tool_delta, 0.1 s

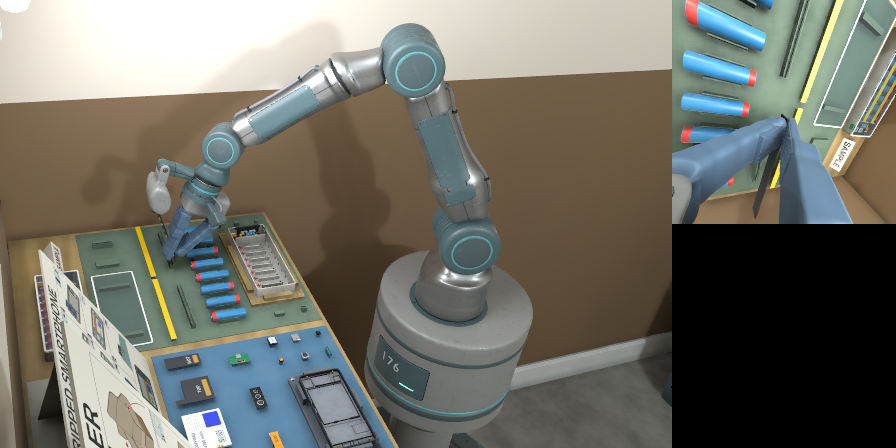R -213 910 1213, -36 92 -16, -85 -39 -35, 0. Base. Camera 958, 7 55 83, 99 -13 0

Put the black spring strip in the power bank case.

R508489485500500500499 B500500500
